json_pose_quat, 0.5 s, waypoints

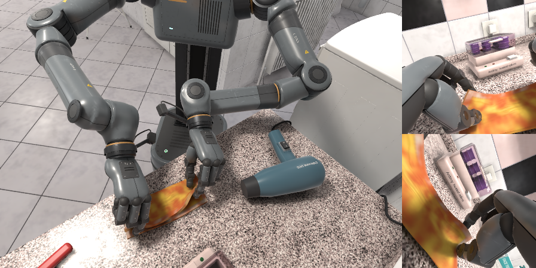R 747 -39 834, 57 -12 -81, 65 66 36, 13, tips 17 26 123, 25 67 126, 6 44 72, -13 41 64. L 642 87 836, 57 -11 -81, -66 -65 -38, 12, tips 17 -26 123, 25 -67 126, 6 -44 71, -13 -40 63. Camera 916 98 1354, -64 -3 -77, -13 99 7
{"right": {"position": [0.747, -0.039, 0.834], "rotation": [0.297, 0.404, 0.862, 0.072], "gripper": 0.013, "thumb": [0.017, 0.026, 0.123], "index": [0.025, 0.067, 0.126], "middle": [0.006, 0.044, 0.072], "ring": [-0.013, 0.041, 0.064]}, "left": {"position": [0.642, 0.087, 0.836], "rotation": [0.078, -0.858, 0.411, -0.297], "gripper": 0.012, "thumb": [0.017, -0.026, 0.123], "index": [0.025, -0.067, 0.126], "middle": [0.006, -0.044, 0.071], "ring": [-0.013, -0.040, 0.063]}}

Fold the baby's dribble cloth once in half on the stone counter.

{"right": {"position": [0.755, -0.031, 0.848], "rotation": [0.296, 0.404, 0.862, 0.073], "gripper": 0.019, "thumb": [0.017, 0.021, 0.123], "index": [0.026, 0.071, 0.125], "middle": [0.006, 0.044, 0.075], "ring": [-0.013, 0.040, 0.066]}, "left": {"position": [0.649, 0.094, 0.850], "rotation": [0.078, -0.858, 0.412, -0.297], "gripper": 0.020, "thumb": [0.017, -0.021, 0.123], "index": [0.026, -0.071, 0.124], "middle": [0.006, -0.044, 0.074], "ring": [-0.013, -0.040, 0.067]}}
